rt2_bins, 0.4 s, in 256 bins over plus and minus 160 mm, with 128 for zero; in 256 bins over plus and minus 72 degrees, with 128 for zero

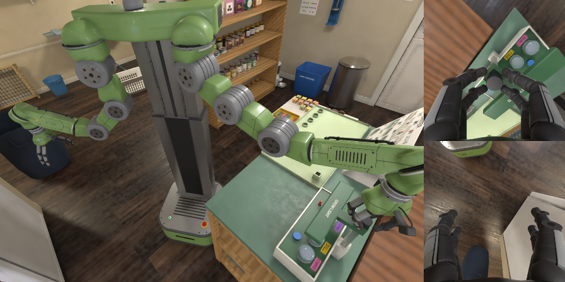R 189 -583 145, 0 0 -100, 100 -10 0, 126, tips 18 -74 147, 18 74 147, -18 74 147, -18 -74 147. L 362 738 262, 0 0 -100, 9 -100 0, 25, tips 19 21 147, 18 -20 146, -18 -20 146, -18 20 147. Base. Camera 701 412 853, -69 -21 -69, -22 97 -8

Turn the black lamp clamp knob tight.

0 128 128 128 128 128 128 0 128 128 128 128 128 128 128 128 128 128 128 128 128 128 128 128 128 128 233 128 122 128 128 134 128 128 134 128 128 122 128 128 128 128
